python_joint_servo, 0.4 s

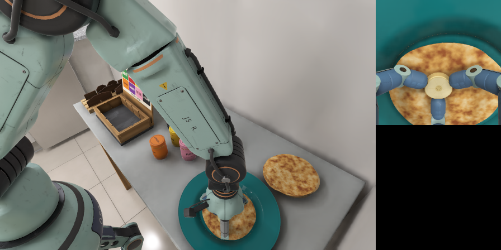R joints 28 34 115 8 24 -90, 372 -217 9, 0 -1 -100, 59 81 0, 28, tips 0 -23 132, 19 11 133, -18 10 133. Torso joints 278. Base. Camera 217 -407 565, 31 69 -66, 87 -49 -10
arm.servo_j([0.495, 0.602, 2.003, 0.147, 0.417, -1.570])
arm.gripper.move(0.028)
arm.move_thumb(0.000, -0.023, 0.132)
arm.move_index(0.019, 0.011, 0.133)
arm.move_middle(-0.018, 0.010, 0.133)
torso.move(0.278)
base.move(0.000, 0.000, 0.000)

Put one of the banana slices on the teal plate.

arm.servo_j([0.494, 0.600, 2.004, 0.145, 0.417, -1.567])
arm.gripper.move(0.032)
arm.move_thumb(0.000, -0.026, 0.132)
arm.move_index(0.022, 0.013, 0.133)
arm.move_middle(-0.021, 0.012, 0.133)
